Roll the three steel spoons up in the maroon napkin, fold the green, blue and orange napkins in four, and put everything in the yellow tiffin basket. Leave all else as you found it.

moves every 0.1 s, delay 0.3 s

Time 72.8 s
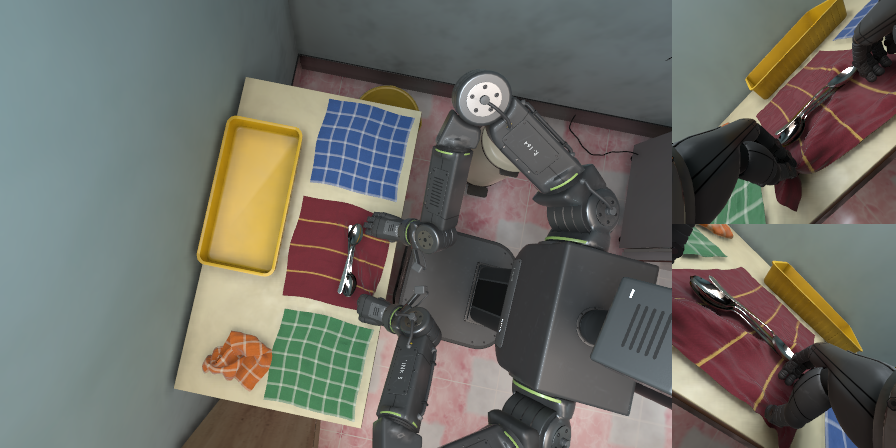C585 R527746265498600501403498526035t512516605i517563605m503563605r489564603l477565592e564665323 L519740222500600500597500474000t512466605i518458605m507459607r490462602l477460592e523652157

Rt500505500i500496500m500494500r500494500l500495500
Rt500506500i500496500m500494500r500494500l500495500
Rt501506500i500496500m500494500r500494500l500495500
Rt501507499i500496500m500494499r500494500l500495500
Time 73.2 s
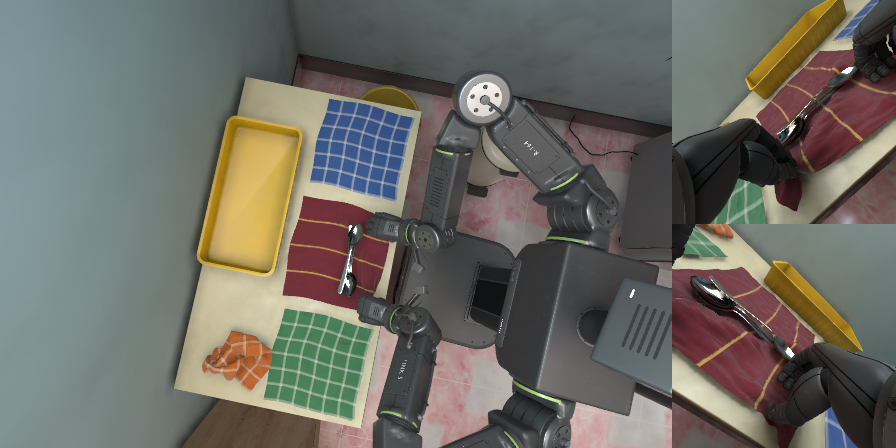C585 R527746264498600501403498526025t512518605i517557605m503555606r489555603l477557592e564665323 L519740222500600500597500474000t512466605i518458605m507459607r490462602l477460592e523652157

Rt501507499i500496500m500494499r500494499l500495500
Rt500506500i500495500m500495500r500494499l500495500
Ri500495500m500496500r500494500l500495500
Rt500505500i500495500m500495500r500495500l500495500
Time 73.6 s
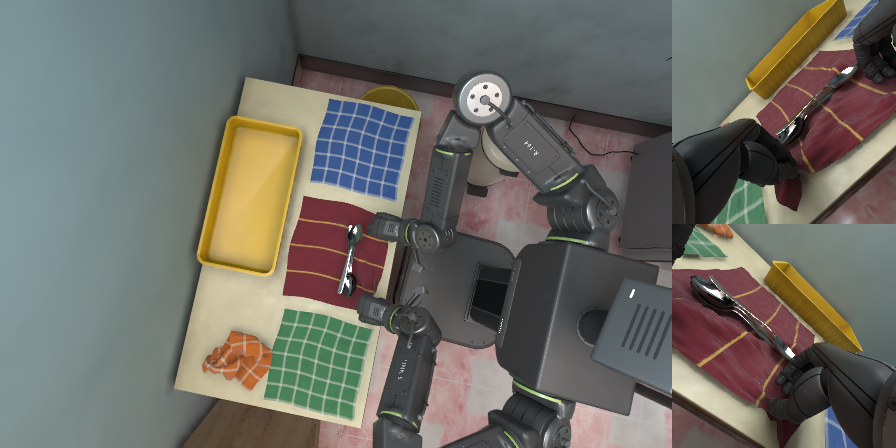C585 R527746264498600501403498526014t512523605i517552605m503547605r489548603l477551592e564665323 L519740222500600500597500474000t512466605i518458605m507459607r490462602l477460592e523652157

Rt500506500i500495500m500495500r500495500l500495500
Rt500506500i500495500m500495500l500495500
Rt500506500i500495500l500496500
Rt501507500i500494499
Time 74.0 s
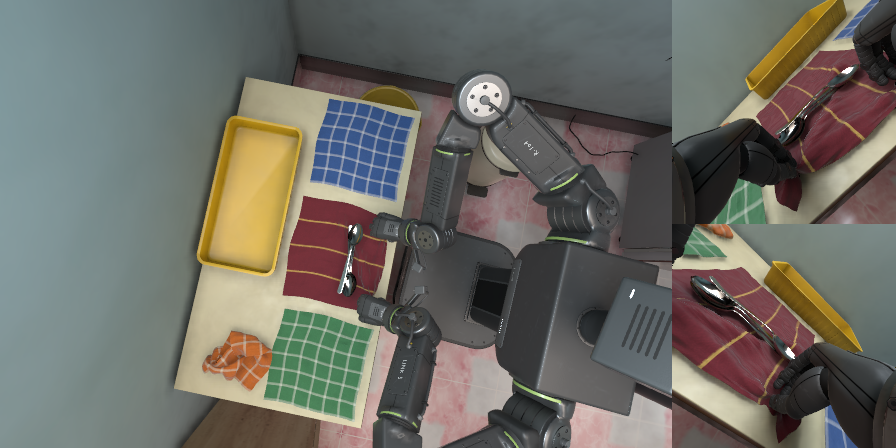C585 R527746264497600501403497526003t512528605i517546605m503542605r489541602l477545592e564665323 L519740222500600500597500474000t512466605i518458605m507459607r490462602l477460592e523652157

Ri500498499
Rt501510497i500496498m500497498
R500503500t502514495i499494498m501495498
Rt502516494i499493497m501495497
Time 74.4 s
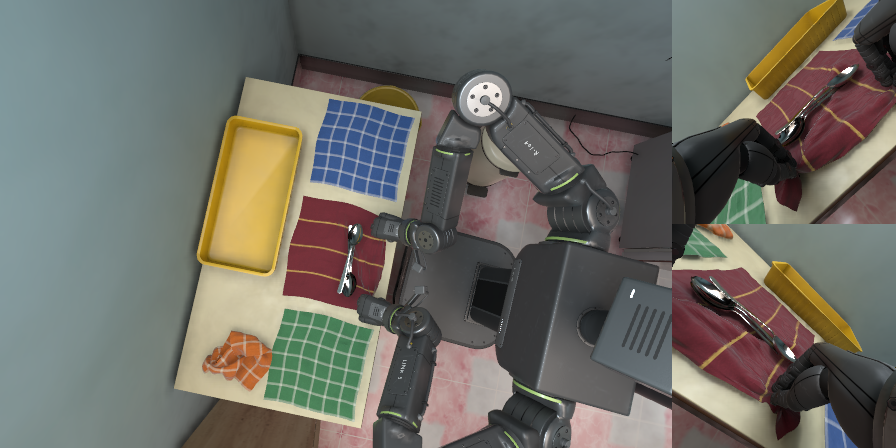C585 R527746264497600501403497526000t512531606i518541605m503539606r489538602l477540592e564665323 L519740222500600500597500474000t512466605i518458605m507459607r490462602l477460592e523652157

hold
hold
hold
R502499500t502517493i499493497m500494497
R503497500500500499500t503524489i499490495m501492496e501494499
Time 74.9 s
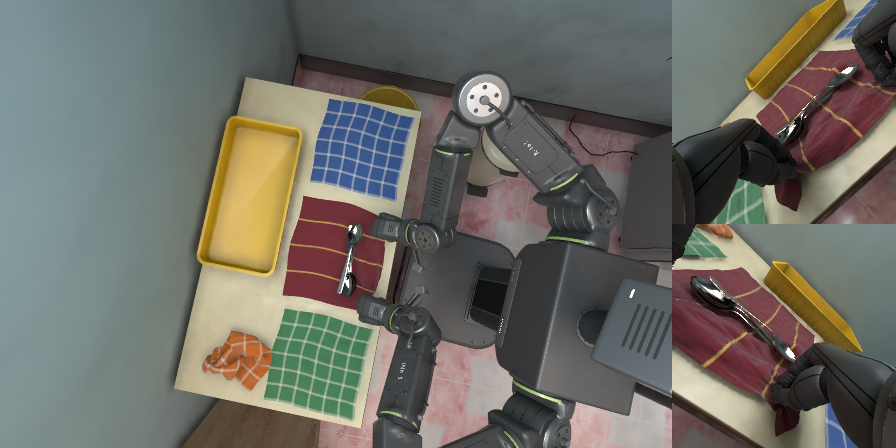C585 R527746264497600501403497526000t512533605i517539604m504540606r489538602l477540592e564665323 L519740222500600500597500474000t512466605i518458605m507459607r490462602l477460592e523652157

R503494499t503525489i499489495
R504491499499500499500
R504489499
R504489499499500499500
R503490499t503524488
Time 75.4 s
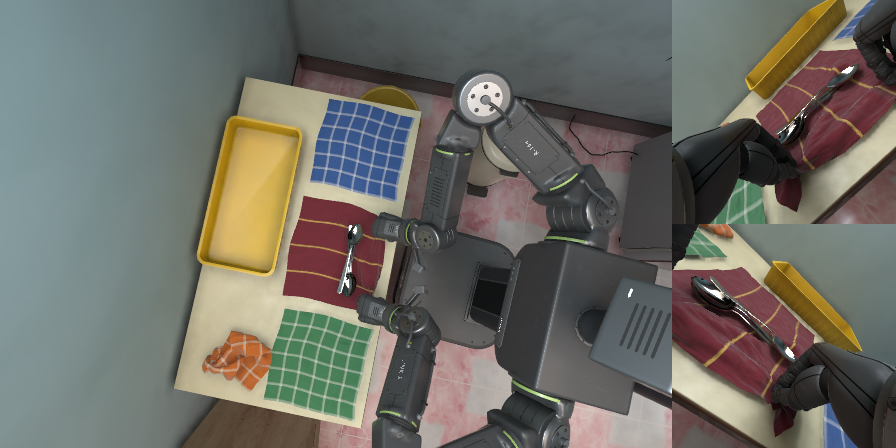C585 R527745264498600501403498526000t512534605i517539604m505540606r489538602l477540592e564664323 L519740222500600500597500474000t512466605i518458605m507459607r490462602l477460592e523652157

R503491499500500499500
hold
R502496499
hold
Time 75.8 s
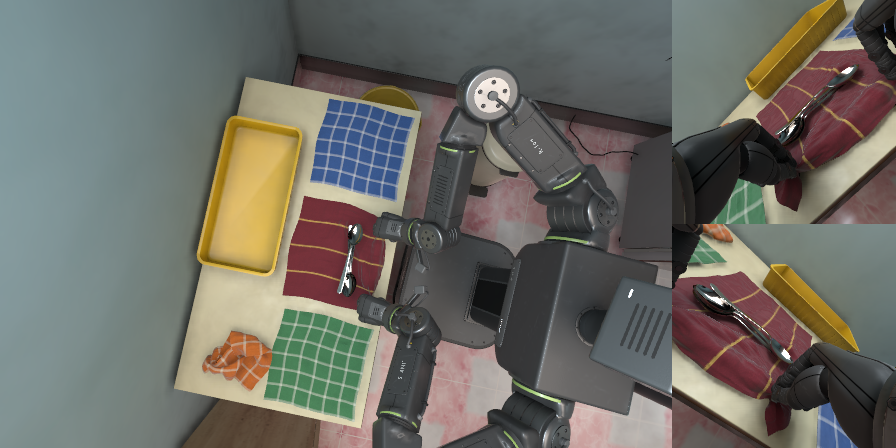C585 R528742264499600500403499526000t513534605i518539605m505540606r489538602l477540592e566662323 L519740222500600500597500474000t512466605i518458605m507459607r490462602l477460592e523651157

hold
hold
R500497501 L499497500
R498495501 L497494500
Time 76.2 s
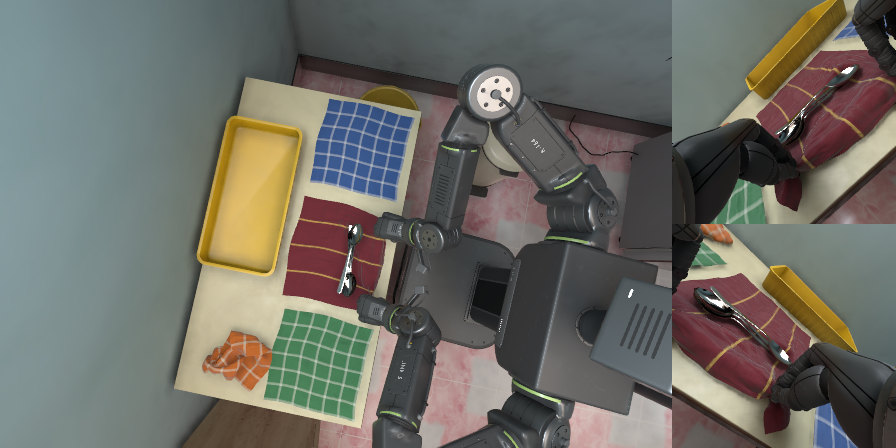C585 R529740264500600500403500526000t513534605i518539604m505540606r489538602l477540592e566661323 L519740222500600500597500474000t512466605i518458605m507459607r490462602l477460592e523652157

R495491502 L495491500
R492488503 L493489500
R490487504 L491489500
R489487505500500499500 L490488501500500499500
R489488505 L489489502
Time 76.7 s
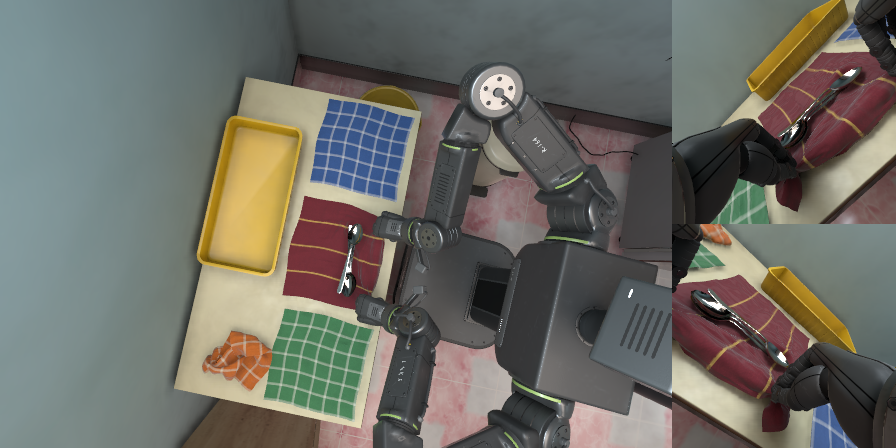C585 R528739264500600500403500526000t513534605i518539604m505540606r489538602l477540592e567660324 L518738222500600500597500474000t512466605i518458605m507459607r490462602l477460592e524651157

R488489505499500498500 L488490502500500498500
R486491505499500498500 L487492503500500498500e500503493
R485493505499500497500 L486494503500500497500e499506492
R484495505499500497500 L485496503499500497500e497510493
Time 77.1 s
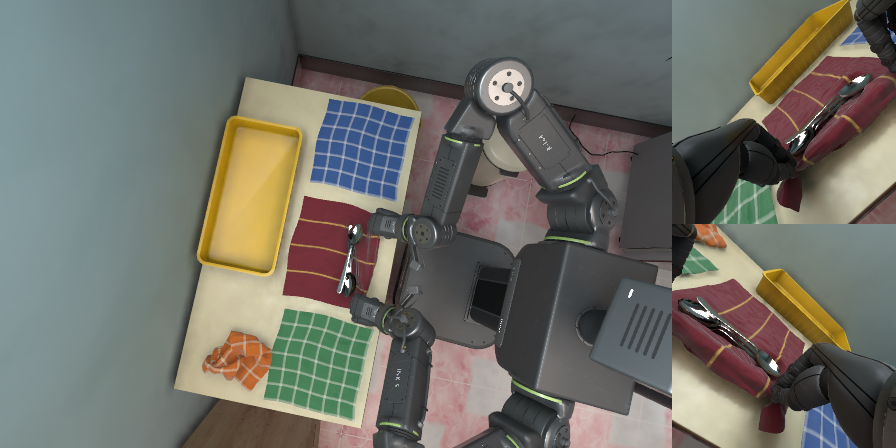C585 R524735266501600500403501526000t513534605i518539604m505540606r489538602l477540592e569657324 L515735222501600500597499474000t512466605i518458605m507459607r490462602l477460592e526649154

R484497505499500497500 L485498503499500496500e497510495
R484499505499500497500 L485500503499500496500e496511496
R484501505499500496500 L485502503499500496500e495513497
R485504505499500496500 L486504503499500496500
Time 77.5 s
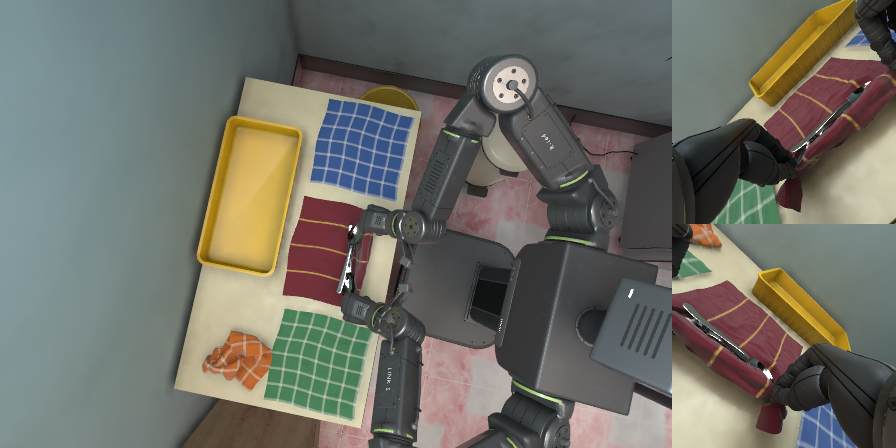C585 R519733267504600499403504526000t513534605i518539604m505540606r489538602l477540592e570656325 L510733223504600499596495474000t512466605i518458605m507459607r490462602l477460592e526650152

R485506505499500496500 L487505503499500496500
R487507505499500496500 L488506503499500497500
R489506504 L490506502499500497500
R492505503500500497500 L493505502
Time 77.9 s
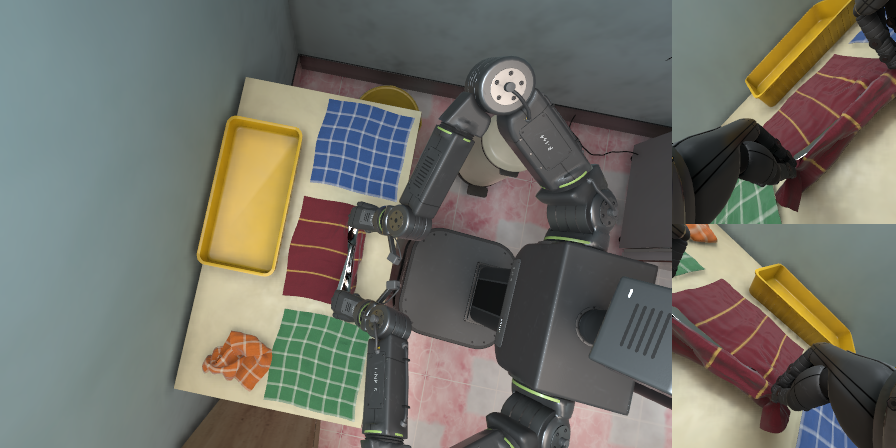C585 R514733269509600497404509525000t513534605i518539604m505540606r489538602l477540592e569657324 L505734225509600498596490474000t512466605i518458605m507459607r490462602l477460592e524653151

R494504502 L495504501499500498500
hold
hold
hold
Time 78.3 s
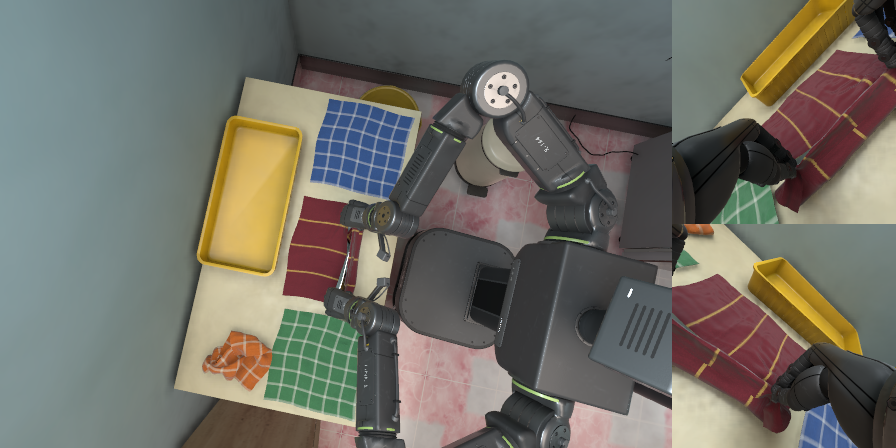C585 R510735270512599496404513525000t513534605i518539604m505540606r489538602l477540592e567658323 L502735226513599497596487474000t512466605i518458605m507459607r490462602l477460592e523655152

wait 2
R499502501499500498500 L498502500500500499500
R496504502499500496500 L495504500499500497500
R494506503498500495500 L493505501499500495500
R492506503499500494500 L492505501498500494500
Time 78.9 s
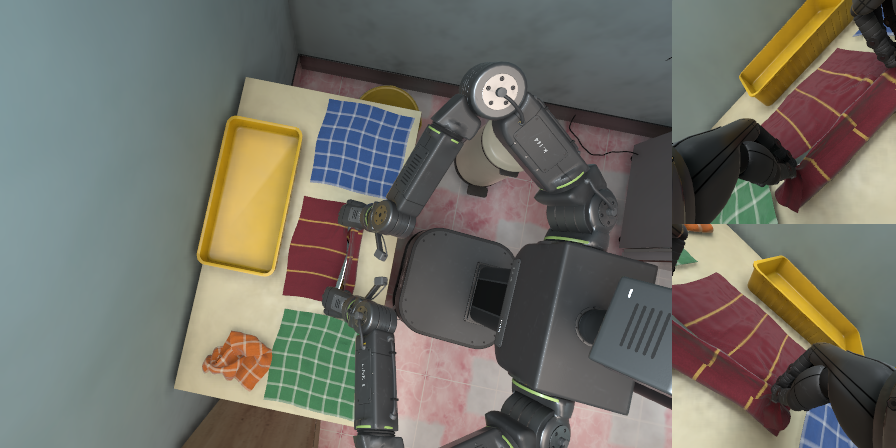C585 R509736270513599497404513525000t513534605i518539604m505540606r489538602l477540592e567659323 L501736226514599496596486474000t512466605i518458605m507459607r490462602l477460592e523656153

R492506503499500494500 L492506501498500494500
R493505503499500494500 L493506501498500495500
R496504502e496503497 L495504500499500496500
Re497500497 L498502500
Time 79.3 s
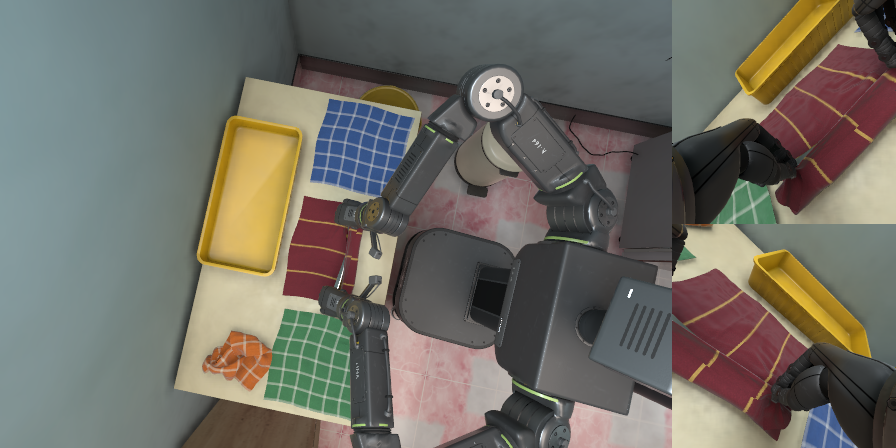C585 R507737271518598495405519525000t513534605i518539604m505540606r489538602l477540592e566660322 L499737226518598495595481475000t512466605i518458605m507459607r490462602l477460592e522657154

hold
hold
R501500501
hold
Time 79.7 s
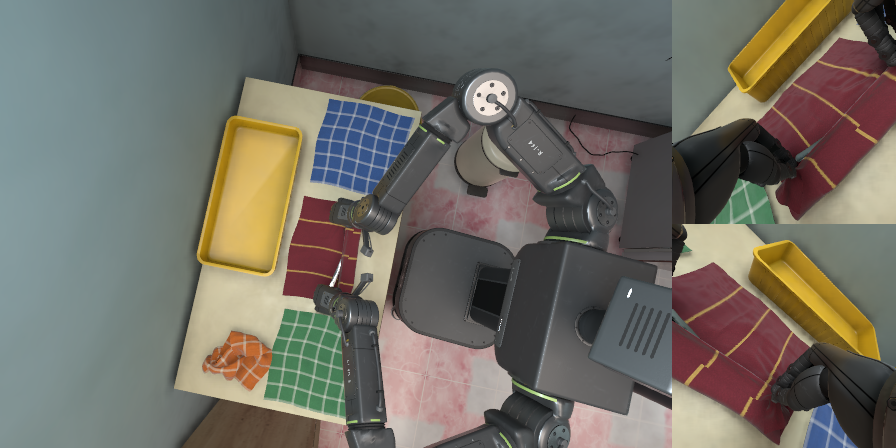C585 R505739271523597494406524525000t512534605i518539604m505540606r489538602l477540592e564661321 L497739227523597494594476475000t512466605i518458605m507459607r490462602l477460592e521658155

Rt503522490i499492496m499493496r500501500l500501500 Lt503478490i498512495m497508496r500498500l499499500
Rt501509496i500502500m498502498r500507500l499507501 Lt502491495i499502498m497499497r499493500l498492501
Rt500494499i500513501m499512499r498517502l499514501 Lt501506499i499490500m499489498r499485500l499485501
Rt500488500i500515501m499515499r500516500l500513500 Lt500512500i500486500m501488500r499484500l500483500
Ri500512501m500511500l501511500 Lt500514501i500486500m500487500r501489500l501491499
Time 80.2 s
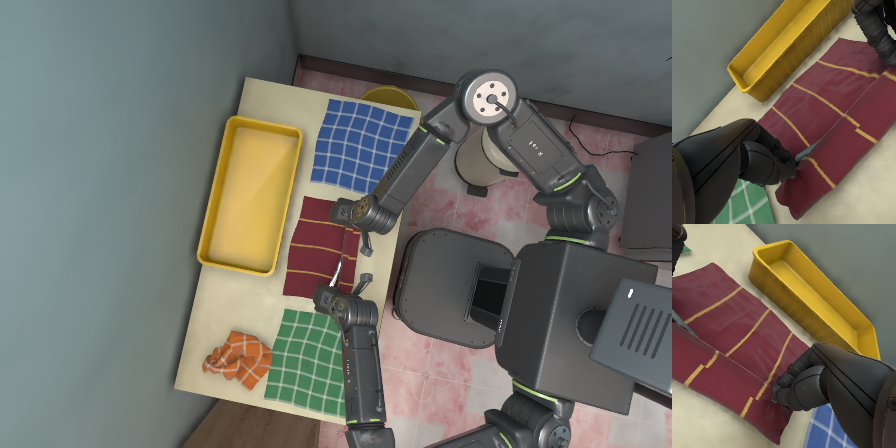C585 R505739271523597494406524525000t513534605i518538604m505540606r489538602l477540592e564660321 L497739227524597494594476475000t512465605i518458605m505459607r490462602l477460592e521658155

Ri499507500m500506500l501505499 Lt500508501i500492500m500494500r501495500l501496499
Ri499503500l500503499 L501499500t500503500
hold
Rl500501500
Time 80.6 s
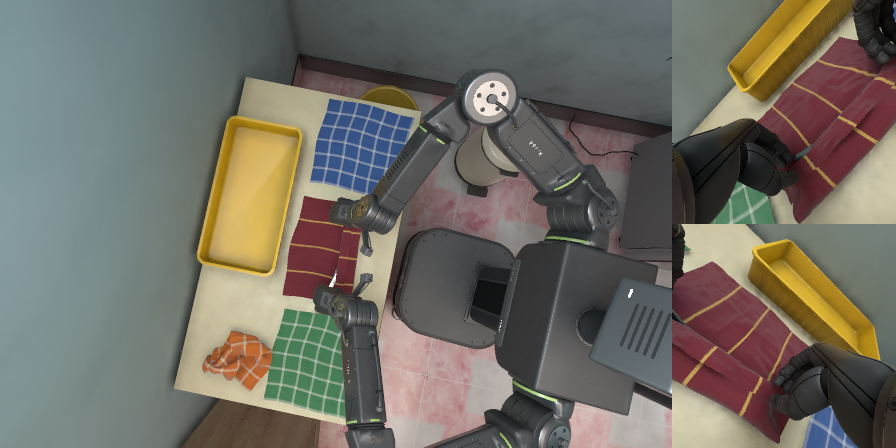C585 R505739272523597494406524525015t513526604i519552605m503554605r489555602l476555592e564660321 L497739226524597494594476475015t512474604i518447605m504447606r489445602l476443592e521658155

hold
hold
Ri500501500 Ll500499500
R498499501t500494500i500506500m500506500r500506500l500506500 L498500500500500501500t500506500i500494500m500494500r500494500l500494500
R494500502500500502500t500493500i500507500m500507500r500507500l500507500 L494500501500500502500t500507500m500493500r500493500l500493500
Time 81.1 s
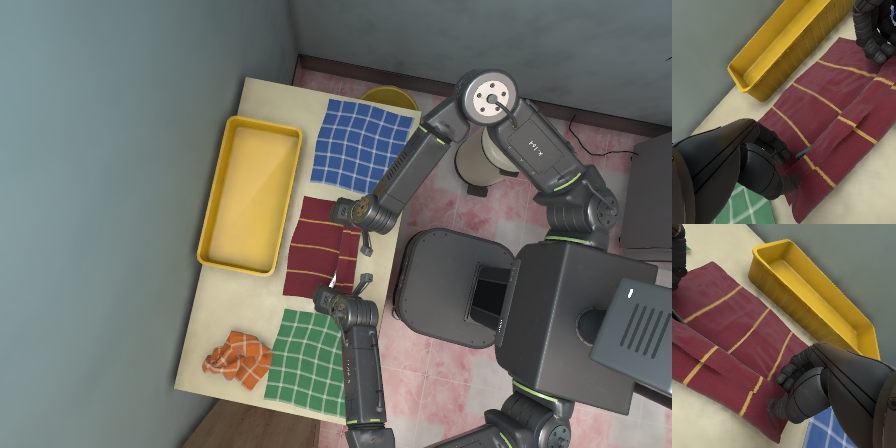C585 R505739272523597494406524525020t513523605i518555605m503556605r489556602l477558592e564660321 L497739226524597494594476475020t513477604i518444605m504444605r490444602l477443592e521658155

R489500503501500503500 L489500503501500503500i500495500
R486500504501500504500 L485500504501500504500
R483500505501500505500 L482500505502500505500
R482499505501500506500 L482499505502500506500
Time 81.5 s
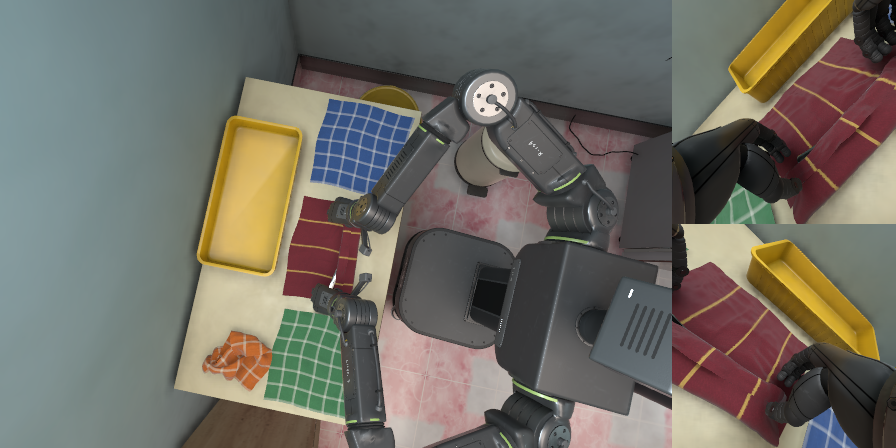C585 R504739272522597494406523525031t513517605i518561605m503561605r489562602l477563592e564661321 L496739227522597494594477475031t512482604i518439606m504439605r490438602l477437592e521658155

R483499504502500507500 L482498505502500507500e499500506
R483497504502500507500 L483496505502500508500
R485494504502500508500 L483493504502500508500
R485490504502500508500 L485490504502499508500
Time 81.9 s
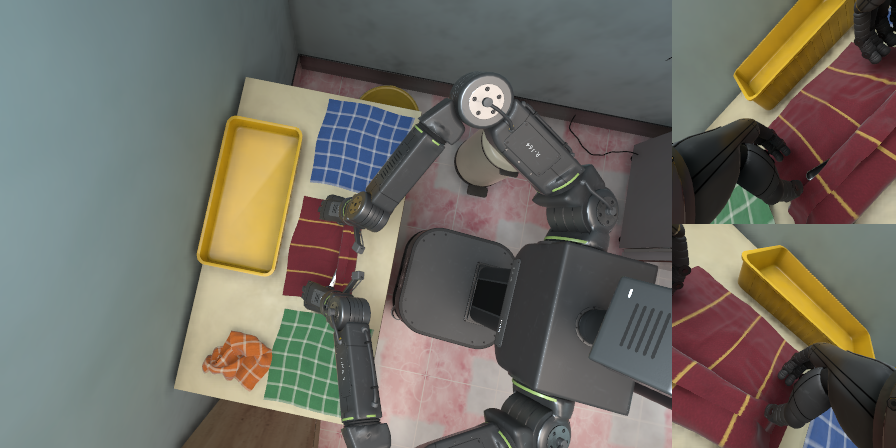C585 R498739274517598495405518525034t513516605i518562605m503563605r489563602l477565592e563662320 L490739228517598496595482475033t512484604i518438606m504437605r490437602l477436592e520660156

R487487504502500507500 L486487503502500507500
R489485503502500506500 L488485503501500506500
R490483503501500505500 L488483503501500505500
R491483502501500505500 L489483503501500504500
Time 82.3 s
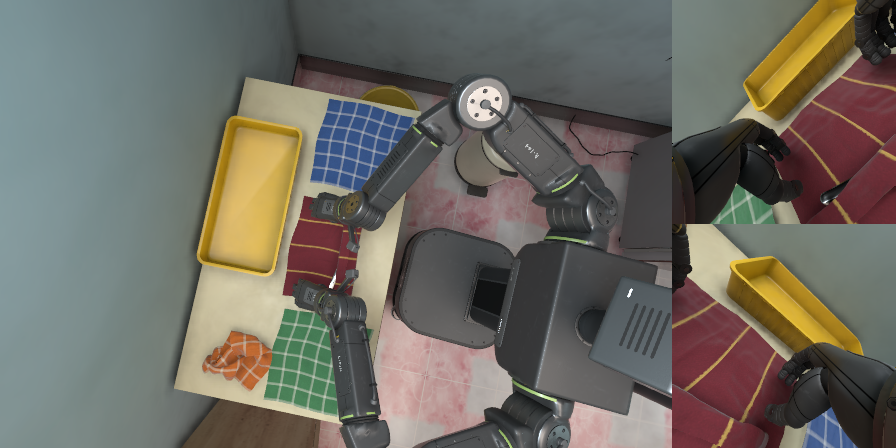C585 R492737275509600498404509525034t513516605i518562605m503563605r489563602l477565592e562662319 L484737230509600498596491474033t512484604i518438606m504437605r490437602l477436592e520659158

R492484502501501504500 L490484503501500504500
R493486502501501504500 L492487502501500504500
R495488502 L494489501
R496491501501500502500 L496492501
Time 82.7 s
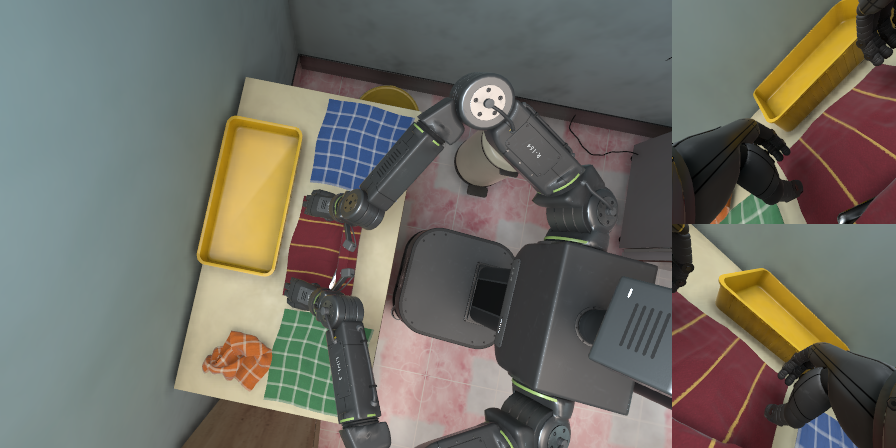C585 R489732276503600499403503525034t513516605i518562605m503563605r489563602l477565592e562660319 L480732231504600499597496474033t512484604i518438606m504437605r490437602l477436592e521658158

L497494500
L499497500
hold
R501499500
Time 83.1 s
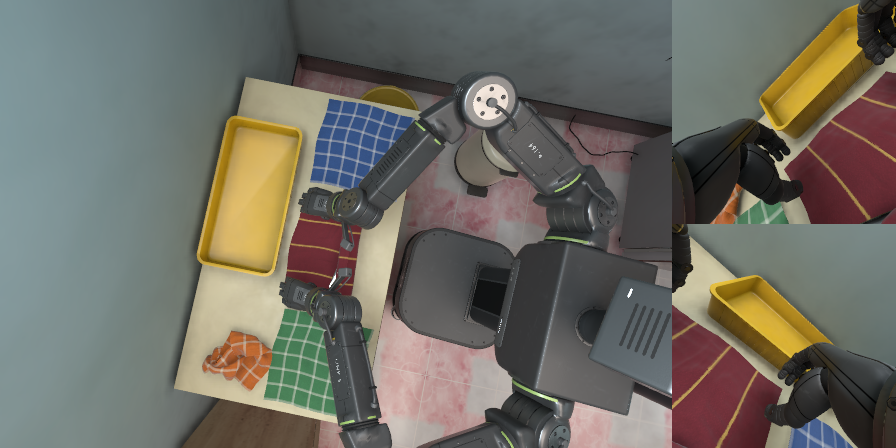C585 R487729277500600500403500526034t513516605i518562605m503563605r489563602l477565592e563659319 L477729232501600499597499474033t512484604i518438606m504437605r490437602l477436592e521656158

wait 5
L502499501
hold
hold
L501500500
hold
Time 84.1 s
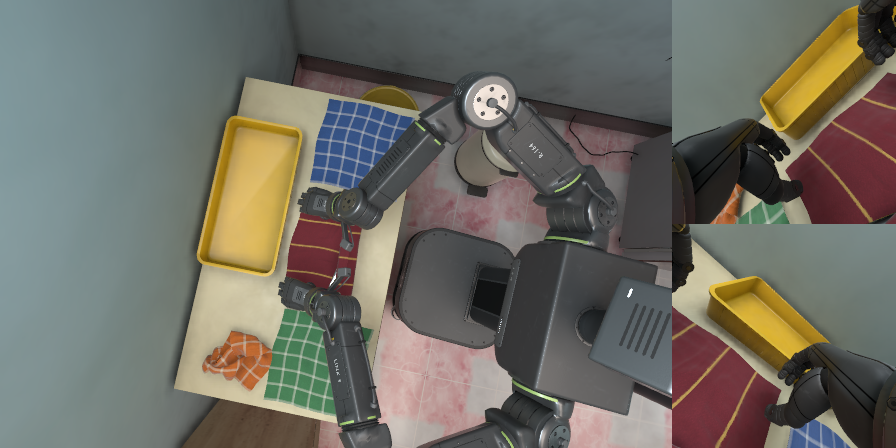C585 R486729277500600500403500526034t513516605i518562605m503563605r489563602l477565592e563659319 L477728232501600499597499474033t512484604i518438606m504437605r490437602l477436592e521656158

hold
R506499503500496500500 L503499494500503501500
R511499507500493500500 L506498489500507501500
R518498513500488500500e519498520 L510498482501512500500
R523498517500484500500e525498525 L513498477501516500500
R526498519500482500500 L514498473500518500500e509510459
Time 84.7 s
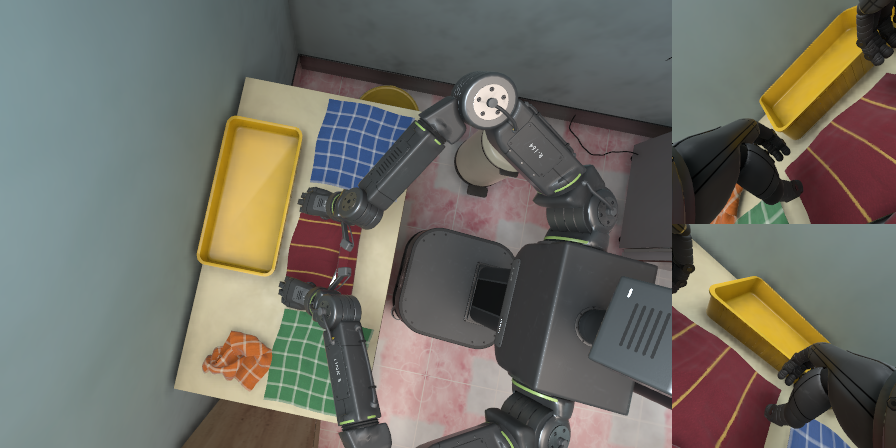C585 R487729277500600500403500525034t513516605i518562605m503563605r489563602l477565592e563659319 L477729232500600499597499474033t512484604i518438606m504437605r490437602l477436592e521656158

R528498520500481500500 L514498472500519500500
R528498520499481500500 L514498471500519500500
R528498521499481500500e535510528 L514498471500519500500
R528498521500481500500e536515527 L515498471500519500500e516512462
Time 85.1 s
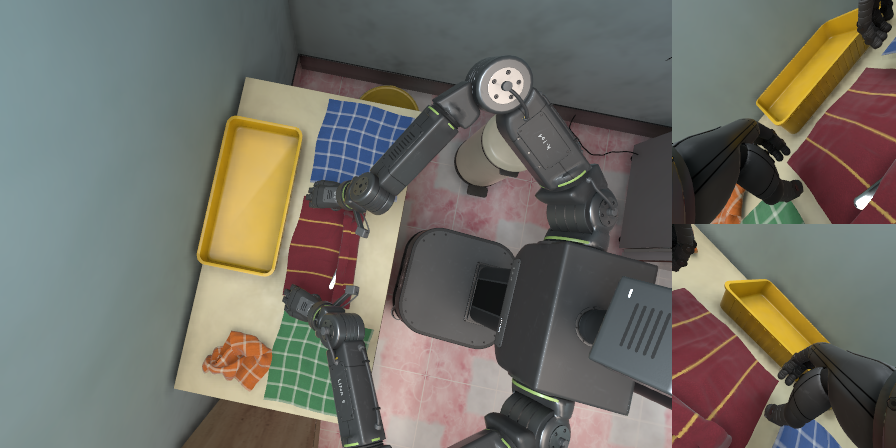C585 R493728282500600500400500510034t513516605i518562605m503563605r489563602l477565592e570658327 L481728225500600500591500459033t512484604i518438606m504437605r490437602l477436592e524657148

R527498521500481500500 L515498472500519500500e517516463
R525499519500482500500 L514499474500517500500
R522498516500484500500 L511499477500515500500
R518499513500488500500 L509499482500512500500
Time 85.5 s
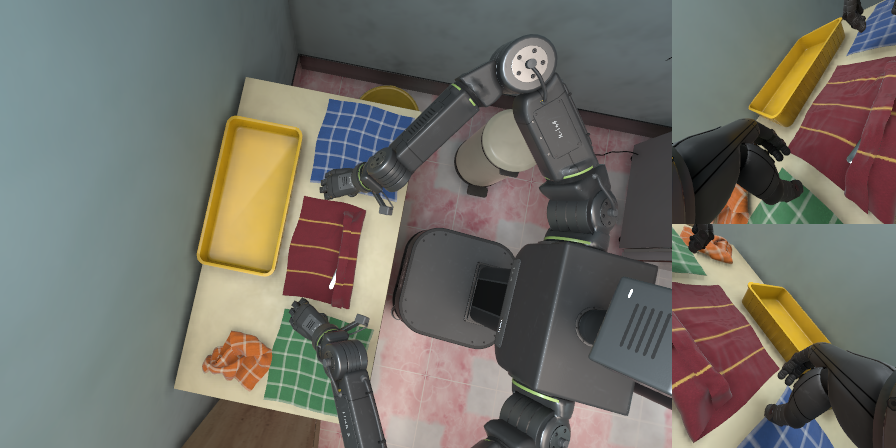C585 R502728289500600500401500488034t513516605i518562605m503563605r489563602l477565592e582661336 L485728216499600500580500441033t512484604i518438606m504437605r490437602l477436592e529660134

R514499510500491500500 L507499487500509499500
L505499492500506499500
L503499496
R502499500500499499500
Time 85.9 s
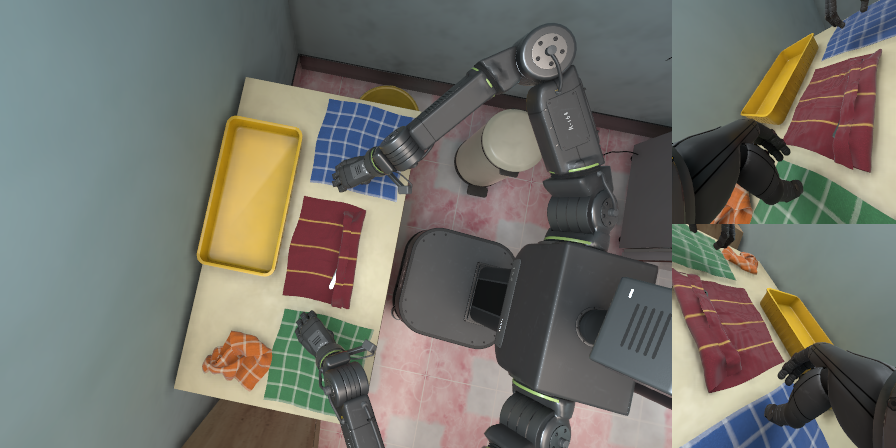C585 R509727294499600500405499470034t513516605i518562605m503563605r489563602l477565592e592664342 L489727208499600500569501427033t512484604i518438606m504437605r490437602l477436592e534664124

hold
hold
hold
hold
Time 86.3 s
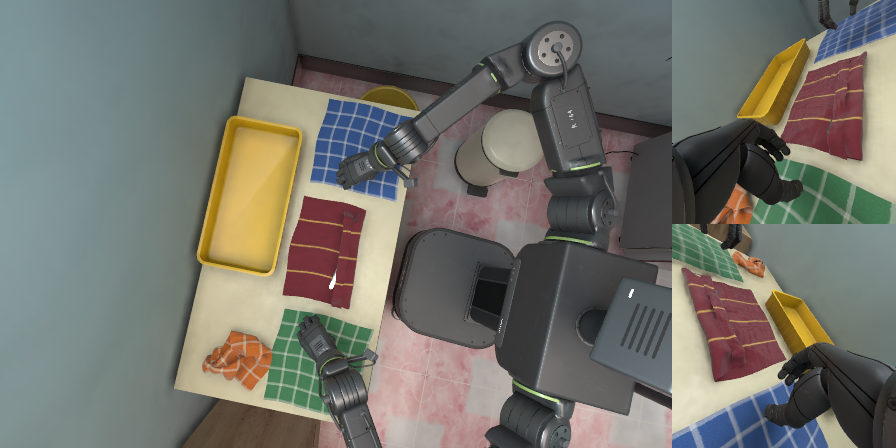C585 R511727296499600500406499466034t513516605i518562605m503563605r489563602l477565592e594665343 L490727206500600500565500424033t512484604i518438606m504437605r490437602l477436592e536665122

L504500506501499501500t500505500i500495500m500495500r500495500l500495500
L507500513502498502500t500511500i500489500m500489500r500489500l500489500
L511501523503496503500t500511500i500489500r500489500l501491500
L513501531503495503500
L515501535504494504500r500498500l500498499
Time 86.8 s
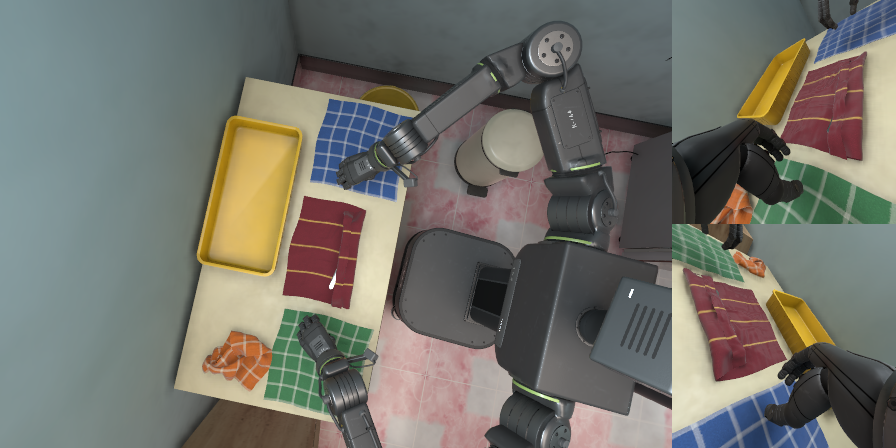C585 R511727296500600500406500465034t513516605i518562605m503563605r489563602l477565592e594665343 L490727206500600500565500424035t512485604i518437606m504436605r490436602l477434592e535665122

L516501537505494504500e483499526
R501500500 L517501537505494505500
L517502538505494505500
L516503538505493505500
